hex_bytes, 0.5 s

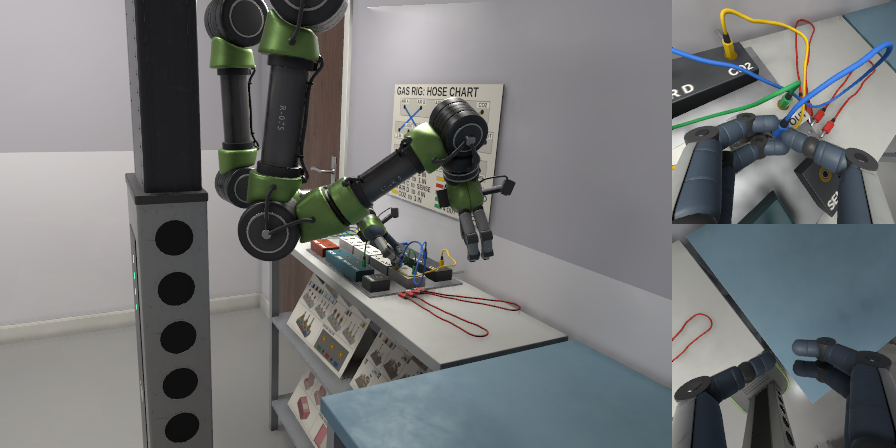R 255 270 859, 24 94 -23, -9 -22 -97, 16, tips 0 -17 130, 12 16 131, -12 16 130. L 181 425 1298, 63 71 -33, -28 -19 -94, 0, tips 0 6 128, 12 -13 133, -12 -1 128. Base. Camera 1334, 1 24 97, 100 -3 0

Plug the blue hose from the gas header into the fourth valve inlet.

800800800800800800E028008008008008008008008008007698417D6800800800FFF800800800800800800800800800800800800
